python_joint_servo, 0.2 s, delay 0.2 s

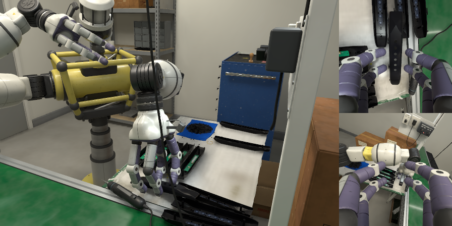R joints 108 48 -48 128 81 -80 118, 609 -138 413, 74 55 -40, 67 -66 33, 59, tips 29 -42 235, 29 42 235, -29 42 235, -29 -42 235. L joints 101 -12 -70 34 69 -93 162, 961 -97 37, 27 -4 -96, 45 -88 16, 58, tips 29 42 234, 29 -42 234, -29 -41 234, -29 42 234. Torso joints 306. Camera 1560 -431 533, -79 50 -35, 53 85 1
right.servo_j([1.893, 0.831, -0.840, 2.240, 1.411, -1.392, 2.066])
right.gripper.move(0.059)
right.move_thumb(0.029, -0.042, 0.235)
right.move_index(0.029, 0.042, 0.235)
right.move_middle(-0.029, 0.042, 0.235)
right.move_ring(-0.029, -0.042, 0.235)
left.servo_j([1.765, -0.206, -1.227, 0.599, 1.203, -1.621, 2.827])
left.gripper.move(0.058)
left.move_thumb(0.029, 0.042, 0.234)
left.move_index(0.029, -0.042, 0.234)
left.move_middle(-0.029, -0.041, 0.234)
left.move_ring(-0.029, 0.042, 0.234)
torso.move(0.306)

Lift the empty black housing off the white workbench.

right.servo_j([1.894, 0.826, -0.842, 2.236, 1.407, -1.393, 2.067])
right.move_thumb(0.029, -0.043, 0.235)
left.servo_j([1.761, -0.200, -1.228, 0.612, 1.201, -1.618, 2.835])
left.gripper.move(0.023)
left.move_thumb(0.029, 0.027, 0.234)
left.move_index(0.029, -0.027, 0.234)
left.move_middle(-0.029, -0.026, 0.234)
left.move_ring(-0.029, 0.026, 0.234)
